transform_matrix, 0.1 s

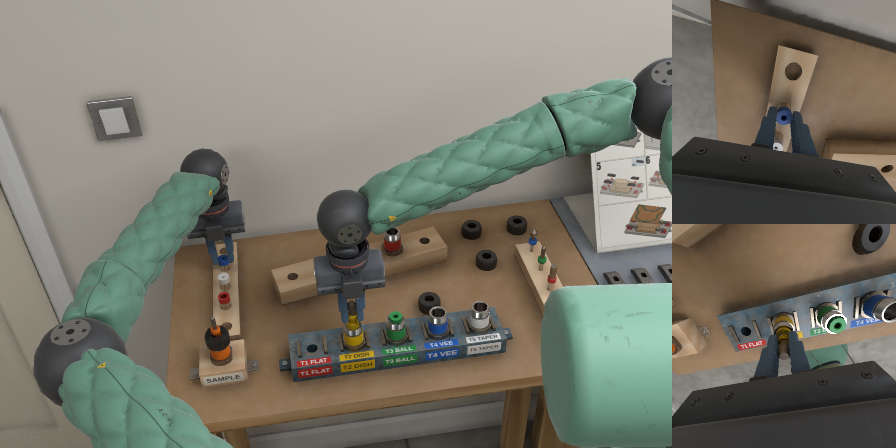R 700 67 110, 0 0 -100, -20 -98 0, 15. L 1008 239 47, 0 0 -100, -20 -98 0, 20. Base. Camera -167 324 1041, 75 -21 -63, -32 -95 -7
right matrix: 0.979 -0.204 -0.003 0.700 -0.204 -0.979 0.004 0.067 -0.004 -0.003 -1.000 0.110; gripper: 0.015
left matrix: 0.980 -0.201 -0.001 1.008 -0.201 -0.980 0.001 0.239 -0.001 0.000 -1.000 0.047; gripper: 0.020
base: 0.000 0.000 0.000

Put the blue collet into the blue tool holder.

right matrix: 0.979 -0.204 -0.002 0.699 -0.204 -0.979 0.005 0.067 -0.002 -0.004 -1.000 0.109; gripper: 0.033
left matrix: 0.980 -0.200 -0.001 1.007 -0.200 -0.980 0.001 0.239 -0.001 0.000 -1.000 0.047; gripper: 0.000
